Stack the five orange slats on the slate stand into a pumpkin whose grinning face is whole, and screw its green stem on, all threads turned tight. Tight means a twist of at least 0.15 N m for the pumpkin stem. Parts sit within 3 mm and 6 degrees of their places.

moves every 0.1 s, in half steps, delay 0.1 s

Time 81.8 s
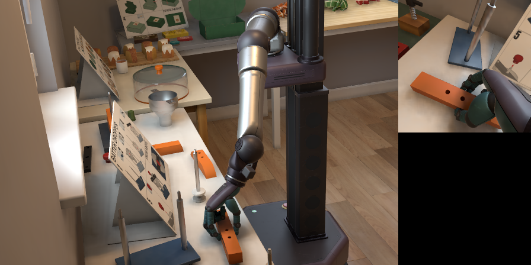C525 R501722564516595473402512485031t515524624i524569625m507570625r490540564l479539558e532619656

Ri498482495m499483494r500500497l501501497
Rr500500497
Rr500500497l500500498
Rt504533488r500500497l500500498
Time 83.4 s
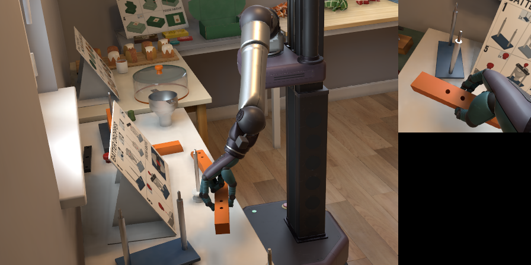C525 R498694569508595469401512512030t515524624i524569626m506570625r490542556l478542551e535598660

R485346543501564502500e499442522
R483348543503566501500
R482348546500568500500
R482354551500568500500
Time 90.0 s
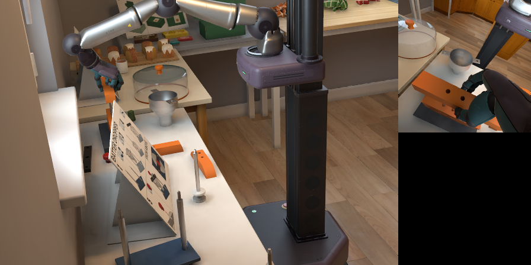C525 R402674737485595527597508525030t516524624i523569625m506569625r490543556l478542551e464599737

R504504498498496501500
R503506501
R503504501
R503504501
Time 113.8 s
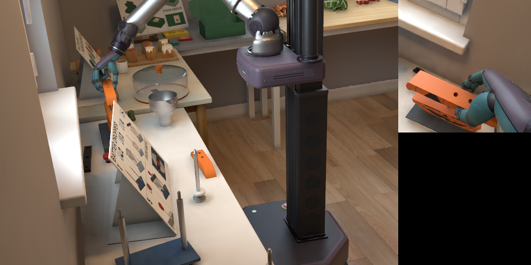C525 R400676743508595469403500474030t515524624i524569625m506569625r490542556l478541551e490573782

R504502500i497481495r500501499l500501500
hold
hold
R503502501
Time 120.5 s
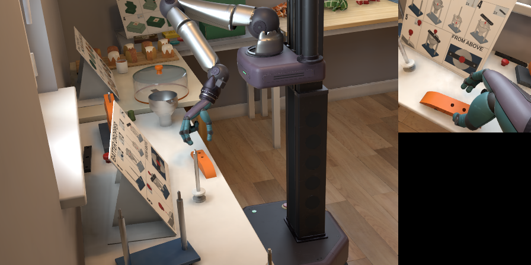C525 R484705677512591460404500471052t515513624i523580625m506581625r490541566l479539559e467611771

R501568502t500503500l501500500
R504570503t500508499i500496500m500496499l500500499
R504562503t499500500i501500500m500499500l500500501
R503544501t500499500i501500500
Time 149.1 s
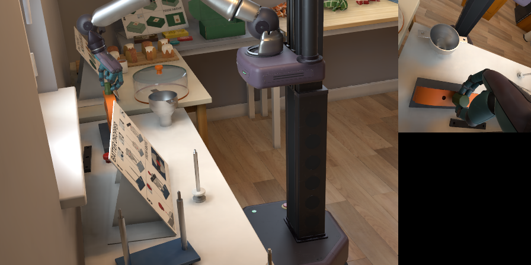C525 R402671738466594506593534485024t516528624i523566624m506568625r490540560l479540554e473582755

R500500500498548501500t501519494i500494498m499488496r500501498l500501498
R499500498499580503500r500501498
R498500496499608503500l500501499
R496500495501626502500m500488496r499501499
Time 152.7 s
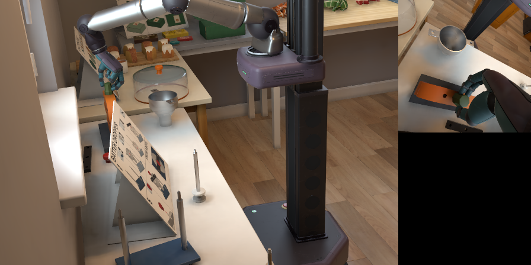C525 R402671738466594501594534498026t515527624i524566624m506569625r490543556l478542551e474590710

R503498501500492500500t500497500i500503500m500501500
R503498501500476500500m500501500
R502498504500450500500t500496500r500499502l500499501e507500486
R501498506500416500500i500502500m500501500r500498506l501498505
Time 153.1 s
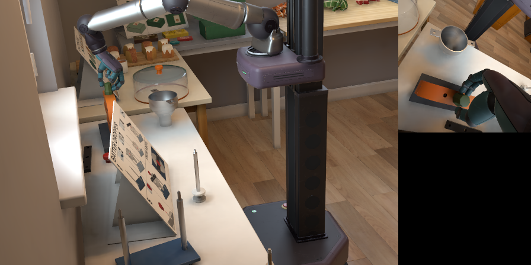C525 R402671738466594500594534502030t515525624i524569624m506571625r490543556l478542551e474590710

R499498507500388500500i500502501r500499504l500499503
R499498507500372500500t500499500i500502501m501501500r500499503l501498504
R499498507502364499500r500499505l501498503
R496498506502360499500
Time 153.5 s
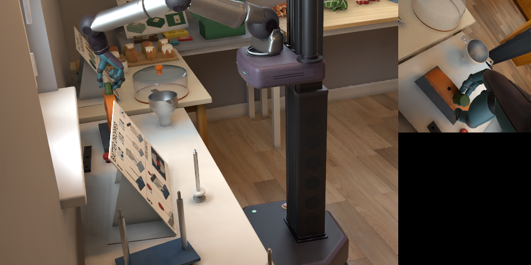C525 R401671738474594477570535562035t515522624i524572625m506572625r490541561l478540556e479585706

R495498504502358499500r500500504l500500502
R495498503502358499500l500500501
R495498503502358499500l500500501
R494498501500358500500r500500501l500500501e517450541
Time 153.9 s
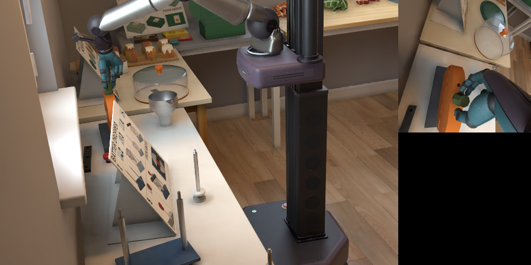C525 R401671738497594466508534594035t515522624i524572625m507572625r490540565l478539558e482579707

R495498498500358500500
R496498497501358502500
R497498495501358502500
R498498496501358502500
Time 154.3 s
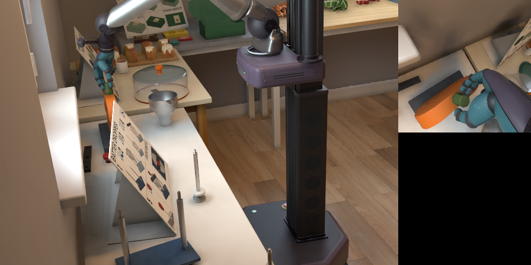C525 R401671738525594476434535567035t515522624i524572625m507572625r490540566l478539559e484570716

R499498494500358500500
R502498495498358501500
R502496495498358501500
R505496496498358501500
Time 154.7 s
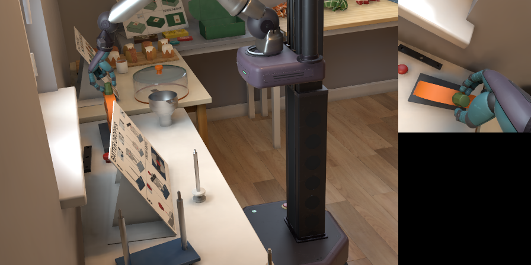C525 R401671738535594504407535493035t515522624i524572625m507572625r490540566l478539559e483566734

R506498495498358501500
R506498495497358499500
R508498498497358499500
R509498500499358498500
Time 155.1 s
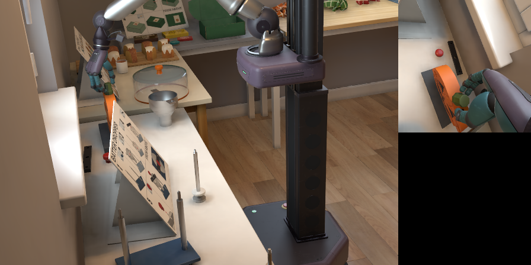C525 R401671738516594531454535418035t515522624i524572625m507572625r490540566l478539559e479571753

R510498502499358498500
R510500502499360498500e473544508
R510500502499360498500
R511500504499358498500
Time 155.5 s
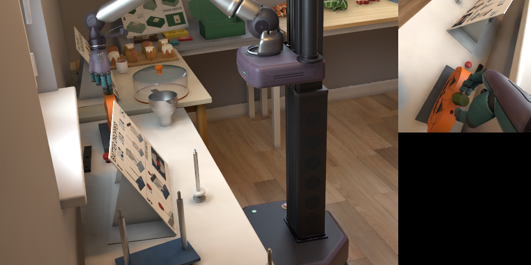C525 R401671738488594533532535412035t515522624i524572625m507572625r490540566l478539559e475578756

R509498505500360500500t500501500i500499500
R505498506500366500500t500508499i500496499m500496499r500500498l501501499
R503498507502382499500t500502500i500499500m500499500r500501500l501501500
R503500505501410497500t501509498i499495499m499495499r500500498l501501499
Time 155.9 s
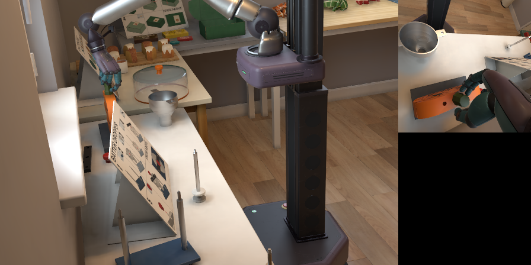C525 R402671738469594515583535457033t515524624i524571625m507572625r490540566l478539559e473581755

R504500503501440497500t500499500i500500501m500500501r500500501l500500501
Rt500507499i500496499m500497499r500500499l500500499
Rt500508499i500497499m500497499r500500497l500500497
Rt499497501i500501500m500500501r500500501l500500501
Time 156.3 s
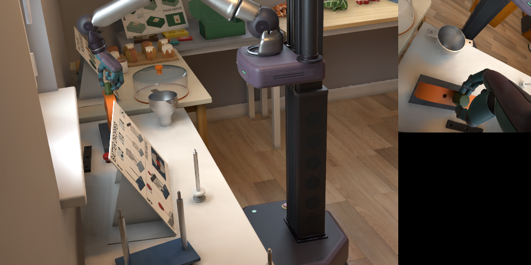C525 R402671738466594501594534497026t516527623i523568625m506569625r490540565l479539559e473582754

Rt499495501m500501501
Rt499494501i500503501r500500502l500500502
Rt500499500i500497500m500501500r500500501l500500501
Ri500496500
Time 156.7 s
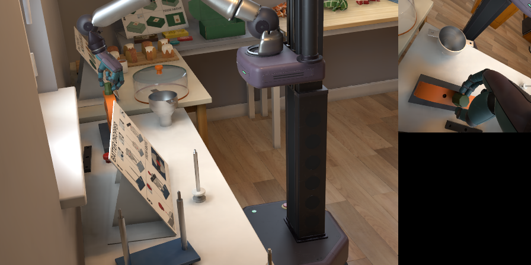C525 R402671738466594501594534498031t515523624i523569625m506569625r490540566l478539559e473582754

Rt500501500i500495500
Ri500496500
Rt500506499i500498499m500497499r500500499l501500499
Rt501514497i499495498m500493498r500500497l501500497
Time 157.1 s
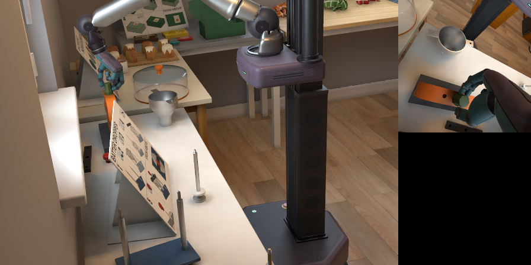C525 R402671738466594501594534497028t515524624i524565626m506570625r490540566l478539560e473582754

Rt502521494i499491497m500490497
Rt501512496i499494498m500494498r500500497
R503500501501506502500t501512497i499493498m500493498r500500497l501500498
R502500499499522503500l501500498
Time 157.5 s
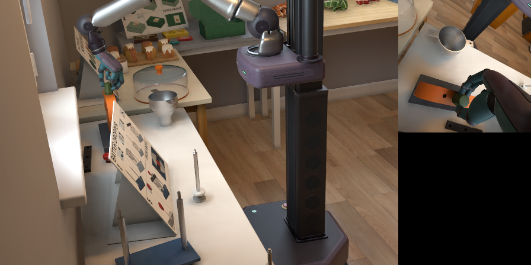C525 R402671738466594502594534497023t515528624i524564625m506568625r490540562l479539556e473582754

R501502497499550503500t501513497r500500497l500500498
R500502496499584503500t501514496m499493498r500500497l500500498
R499502494501610502500t502515496m499492498l500500498
R497502495501628502500t502517495i499492498m499491497r500501497l500501498
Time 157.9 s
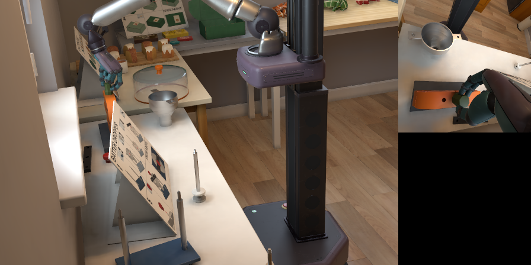C525 R402671738468594513587534466023t515528624i524564625m506567624r490540560l479539554e473582755

R496502495499638503500t502519494i499491498l500501498
R494500496499642503500m500491497
R493500499499644503500r500501499l500501499
R493502499501644502500l500501499
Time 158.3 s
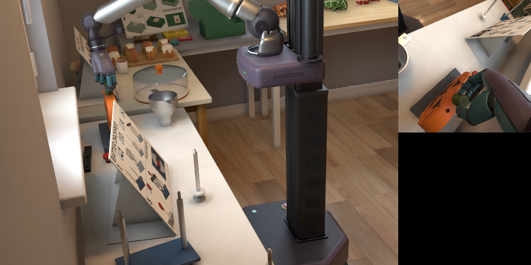C525 R402671738491594534524535409022t515528624i524563625m506567624r490541557l479541552e475577756

R493502503501642502500
R494502505501642502500r499501499l500501499
R494502507501642502500
R497502508501642502500
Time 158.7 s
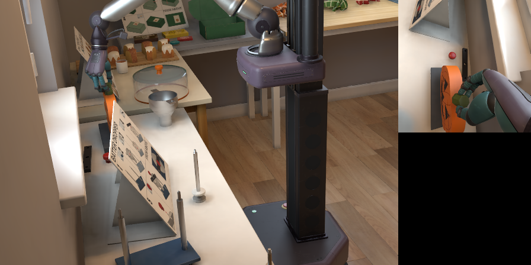C525 R401671738520594528446535423022t514528624i524563625m506566624r490542556l478542551e480570751

R498502510503642501500
R500502509503642501500e519480398
R502502510502642499500e514494388
R504502509502642499500
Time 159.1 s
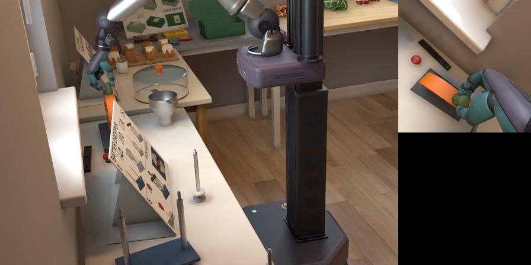C525 R401671738534594507408534482022t514528624i524563625m506567624r490542556l478542551e483566741

R507502510502642499500
R509502509502642499500
R510502507502642499500t504520494i498492497r500501500
R510502507501642497500
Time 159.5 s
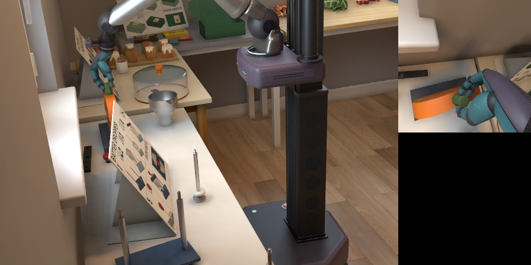C525 R401671738524594475433534566022t514528624i524563625m506567624r490542556l478542551e485570717

R511502504501642497500
R512500501499642498500
R511500499499642498500
R510500498499642498500
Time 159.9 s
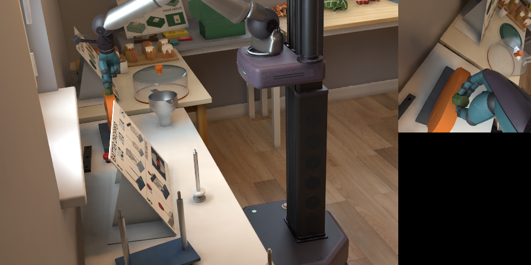C525 R401671739496594466507534594022t515528624i524563625m506567624r490543556l478542551e483579706

R510502498499642498500
R509502496497642499500
R508502494497640499500
R506502493497634499500
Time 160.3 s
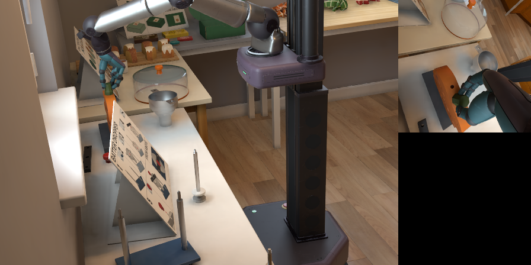C525 R402671738472594481576534555022t515528624i524563625m506567624r490543556l478542551e478587706

R504502494497618499500e475534518
R502502495498590501500
R503502496498558501500t502511498i499495499m500495499
R502502499498530501500t500501500i500499500m500499500
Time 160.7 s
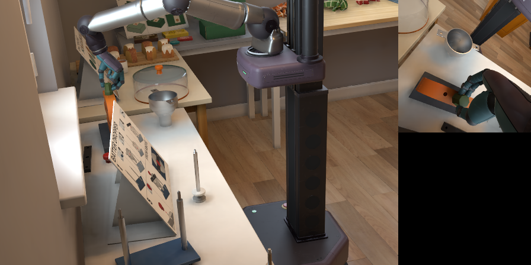C525 R402671738466594500594534503022t515528624i524564625m506567624r490543556l478542551e474591708

Rt500498500i500502500m500502500
Rt500497500i500503500m500503500
Rm500503500
Rm500501500
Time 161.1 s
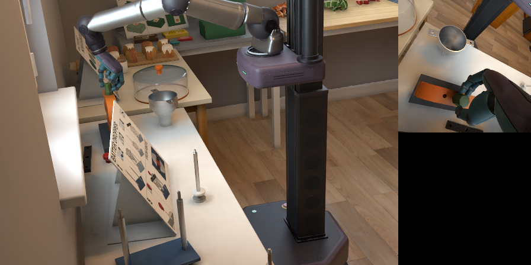C525 R402672738466594502594534498027t515526624i524566625m506569624r490543556l478542551e474592709

R503496501498492501500t500497500i500503500m500501500
R503496501498476501500i500503500
R502496504498450501500t500497500i500503500m500501500
R501498506500418500500i500502500m500501500r500500503l500499501
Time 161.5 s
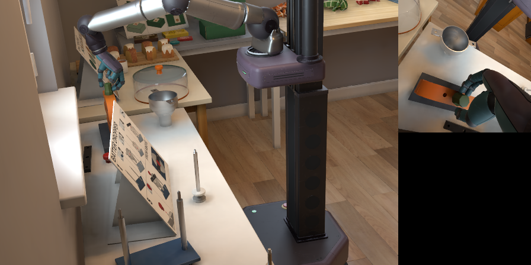C525 R402672738466594498594534505031t515523624i524569625m506570624r490543556l478542551e474591709

R500498509500390500500i500502500m500502501r500499504l501498505
R499498507500370500500t500499500r500498507l500498504
R497498508502362499500l501498506
R496498506502360499500r500500503
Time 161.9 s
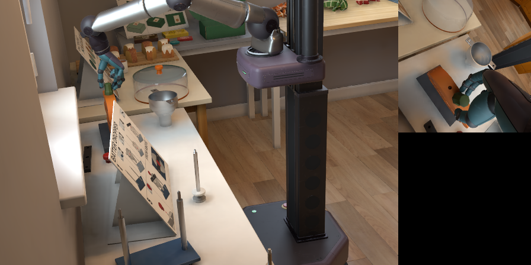C525 R401672738474594476570535562035t515522624i524571625m506572625r490541562l478540555e477587706

R495498504502358499500r500500502l501500504
R495498503500358500500r500500502l500500502e525454510
R495498503501358502500
R494498501501358502500
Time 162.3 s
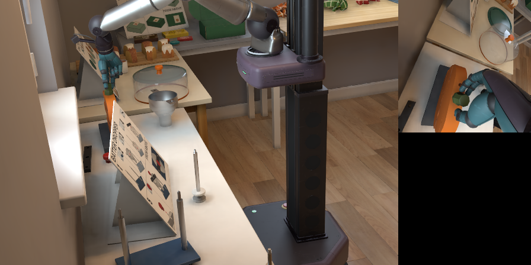C525 R401671738502594465498535594035t515522624i524572625m506572625r490541565l479539559e482579707

R496498500501358502500r500499501
R496498497500358500500
R498498496501358502500
R497498495501358502500
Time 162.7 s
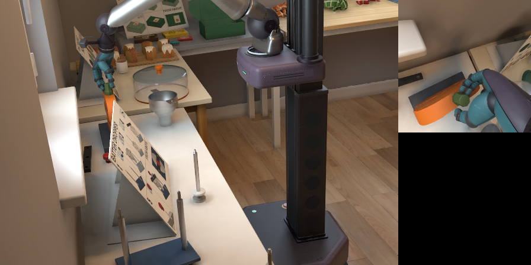C525 R401672738530594482421535551035t515522624i524572625m506572625r490540566l478539559e484569721

R499498494501358502500
R499496494500360500500
R502496495498360501500
R505498496498358501500
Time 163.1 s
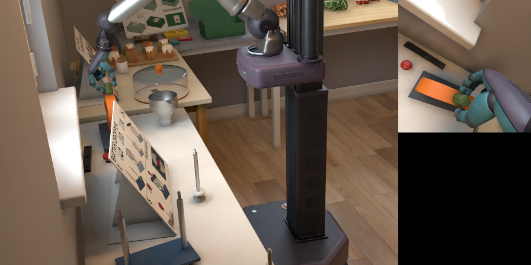C525 R401672738534594508408535483035t515522624i524572625m506572625r490540566l478539559e483566734

R506498495498358501500
R507498497497358499500
R510498498499358498500e473542550
R509498500499358498500e472544535
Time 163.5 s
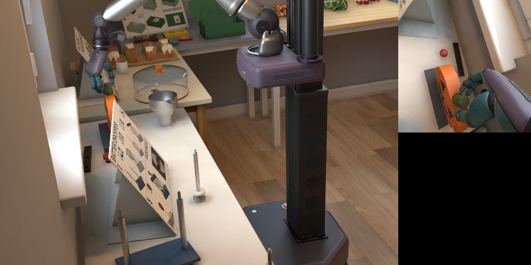C525 R401671738513593533463535414035t515522624i524572625m506572625r490540566l478539559e479571752

R511498499499358498500
R510500502499358498500
R511500504499358498500
R509500505499358498500
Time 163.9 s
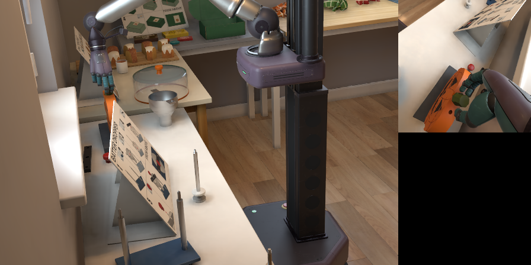C525 R401671738487593533532535412035t515522624i524572625m506572625r490540566l478539559e476577755

R507498506499362498500t500502500i499500500m500499500
R505500506499366498500t501509499i499497500m500496499r500500499l501500499
R505498506500382500500t500503500i500499500m500498500r500501500l501500500
R504500505502410499500t501510498i500495499m500495498r500500498l501500499
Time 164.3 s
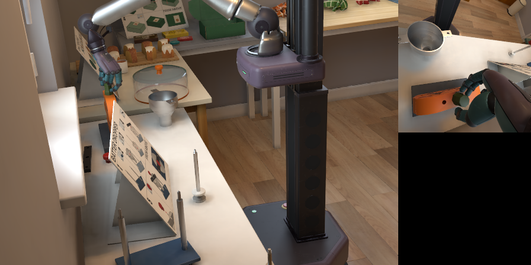C525 R402671738467594512587535465029t515526624i523570625m506570625r490540566l479539559e473581755

R504498503502442499500t500497500i500499500m501500500r500500501l500500501
R503498501502470499500t500497501
R503498501500488500500t499496501r500500501
Rm500501501
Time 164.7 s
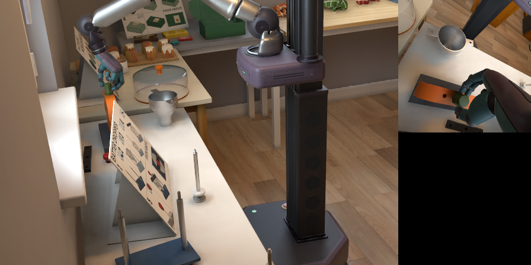C525 R402671738465594501594535498030t515524624i523569625m507569625r490540566l479539560e473581754

hold
Rt500501500
hold
hold
R502500504
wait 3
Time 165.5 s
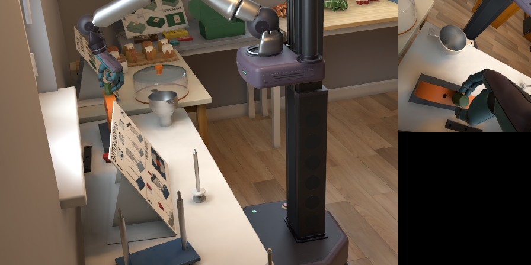C525 R402671738465594501594535498030t515525625i523569625m507570626r490540566l479539560e473581755

hold
Rt500506500i500496501m500494500
hold
Ri500495500m500499500
Rt500500499i500493500
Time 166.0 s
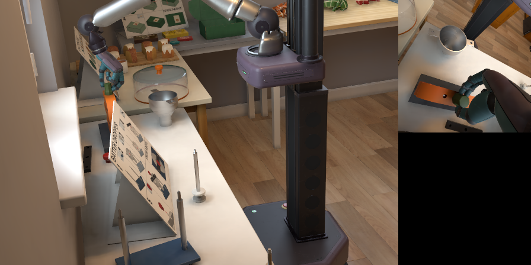C525 R402671738465594501594535498025t515527625i524566626m507569627r490540566l479539560e473581755

Rt500503499i500497499m500496498
Rt500510497i499495498m499492497r500500499l500500499
Rt501519495i499492497m499489497r500500497l501500497
Rt502524492i498489496m499487495
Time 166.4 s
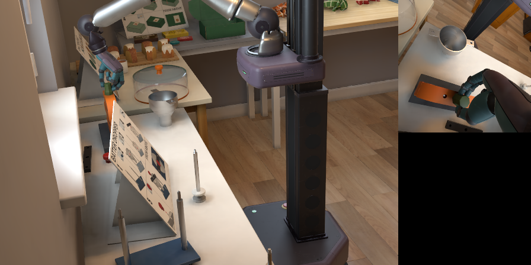C525 R402672738465594501594535498023t515528624i524564625m506569626r490540566l479539559e473581755

R502500499500508500500r500500497l501501497
R501500497500524500500t503522493i498490497m500486495r500500497l501500497
R502500495500550500500
R499500494499584503500r500500497l500500498
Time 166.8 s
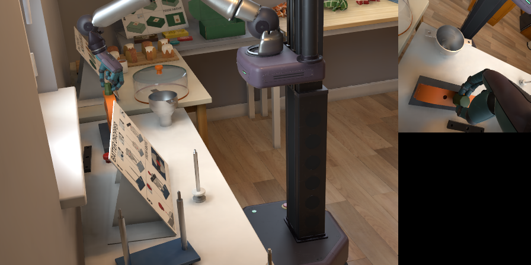C525 R402671739467594504594534490022t515529624i524563625m506568626r490540562l479539555e473582754

R498500492499612503500
R497500493499630503500r500501497l500501498
R495502494499638503500
R493502494501640502500
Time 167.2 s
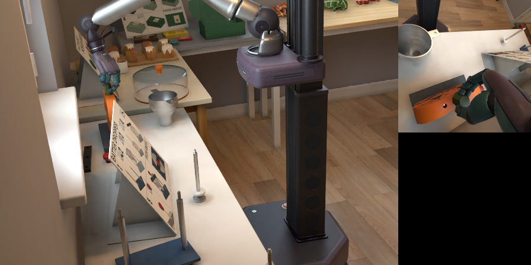C525 R402672738479594527559534427022t516529624i524563625m506568626r490541558l479540553e474580756

R492500497501642502500r500501498l500501499
R491500500501642502500
R492500502502642504500
R494500505502642504500t501523493r499501499l500501499
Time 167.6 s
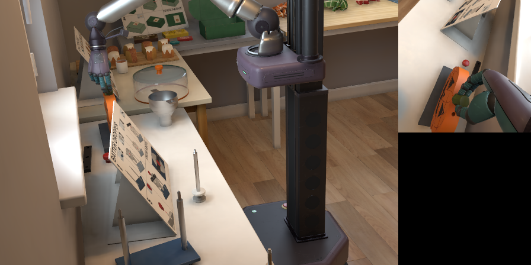C525 R401672737507594534483534408022t516528624i524563625m506568626r490542557l479541552e478574755

R494502507502642504500e527458443
R495502509501642502500e523464427
R496502511503642501500
R499502512502642499500
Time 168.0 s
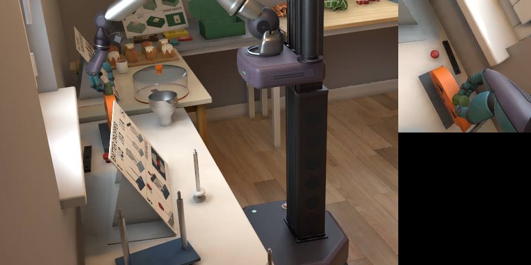C525 R401672737527594520424534445022t516529625i524563625m506568626r490542556l478542551e481568747

R501502513502642499500
R503502512502642499500
R505502511502642499500
R507502510502642499500
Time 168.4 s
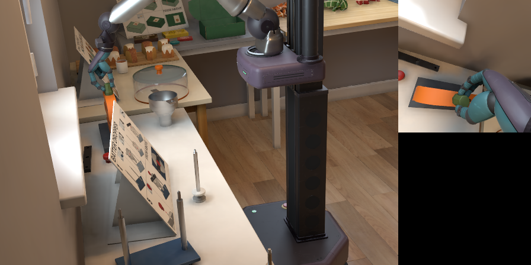C525 R401672738533594491409534523021t516529625i524563625m506568626r490542556l478542551e484566730

R511500508501642497500
R511500508501642497500
R511502506501642497500
R512502503501642497500
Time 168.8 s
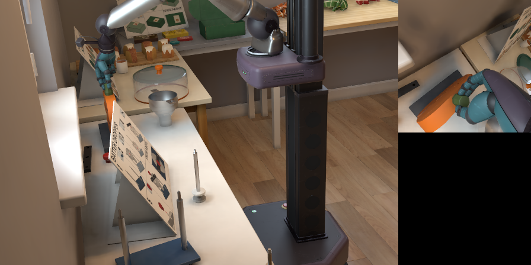C525 R401672738514594469458534584021t516529625i524563625m507568626r490542556l478542551e484572713

R513502500499642498500
R513502499497642499500
R512502497497642499500
R511502495497642499500e465554505
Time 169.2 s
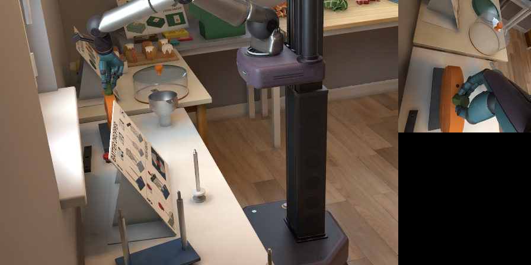C525 R401672739486594470537533587021t515529625i524563625m507568626r490542556l478542551e481582705

R508502494497638499500
R507502492496634500500
R506502493496618502500
R504502494496590502500
